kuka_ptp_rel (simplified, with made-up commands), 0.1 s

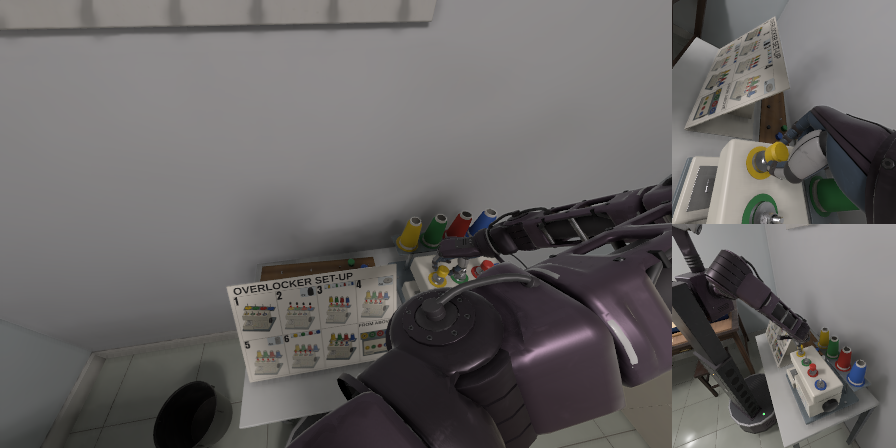R joints 51 127 -110 107 -3 33 63, 136 -480 250, 1 3 -100, 92 39 2, 13, tips 14 20 104, 13 53 105, 6 38 52, -9 36 47, -18 35 43. Torso joints 769. Base. Head -45 46. Camera 105 -60 751, 49 -49 -72, -71 -71 0

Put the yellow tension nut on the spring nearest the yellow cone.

GRIP(16.6)
SET_thumb({thumb_x -0.1, thumb_y -2.5, thumb_z 0.0})
SET_index({index_x -0.1, index_y 2.3, index_z 0.1})
